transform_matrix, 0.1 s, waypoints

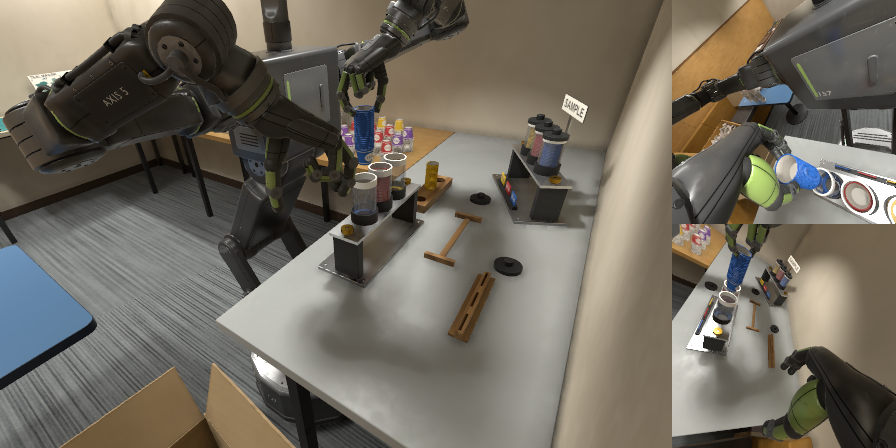R 401 -371 365, -1 -1 -100, 46 89 -1, 77, tips 15 1 124, 24 92 125, 6 93 126, -10 40 66, -21 39 59. L 293 -56 399, 0 0 -100, 71 71 0, 37, tips 15 -20 124, 24 -72 125, 6 -72 125, -10 -42 56, -22 -42 51. Base. Camera 683 -686 573, -52 68 -53, 81 58 -6
right matrix: -0.889 0.457 -0.005 0.401 0.457 0.889 -0.006 -0.371 0.002 -0.008 -1.000 0.365; gripper: 0.077; thumb: 0.015 0.001 0.124; index: 0.024 0.092 0.125; middle: 0.006 0.093 0.126; ring: -0.010 0.040 0.066; little: -0.021 0.039 0.059
left matrix: -0.705 0.709 0.000 0.293 0.709 0.705 0.000 -0.056 0.000 0.000 -1.000 0.399; gripper: 0.037; thumb: 0.015 -0.020 0.124; index: 0.024 -0.072 0.125; middle: 0.006 -0.072 0.125; ring: -0.010 -0.042 0.056; little: -0.022 -0.042 0.051
base: 0.000 0.000 0.000

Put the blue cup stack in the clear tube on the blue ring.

right matrix: -0.889 0.457 -0.005 0.402 0.457 0.889 -0.006 -0.371 0.002 -0.008 -1.000 0.365; index: 0.024 0.093 0.125; middle: 0.006 0.092 0.125
left matrix: -0.706 0.708 0.002 0.294 0.708 0.706 -0.006 -0.058 -0.006 -0.002 -1.000 0.378; gripper: 0.023; thumb: 0.016 -0.030 0.122; index: 0.023 -0.067 0.124; middle: 0.006 -0.067 0.124; ring: -0.010 -0.041 0.057; little: -0.021 -0.042 0.051
